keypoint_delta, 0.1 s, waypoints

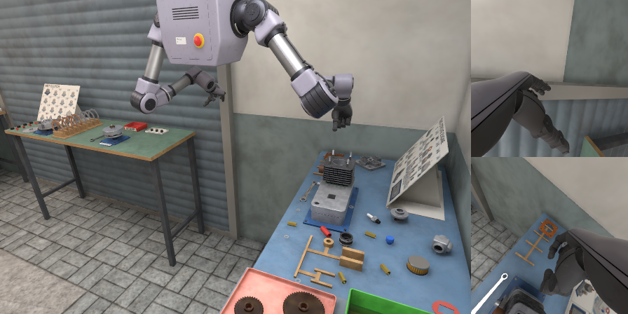R 406 480 1245, -17 94 -30, 40 35 85, 10, tips 16 29 106, 23 64 107, 5 43 73, -11 40 65, -27 38 58. L -144 421 1666, -37 74 57, -78 9 -62, 96, tips 15 12 123, 26 -105 124, 5 -106 125, -16 -106 122, -40 -102 103. Base. Camera 707, -2 42 91, 100 6 0

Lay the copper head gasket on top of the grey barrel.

R500500499496497494503502507t499494502i500505503m500500502r500501502l500500499 L499499500501502498500501499 B538528501
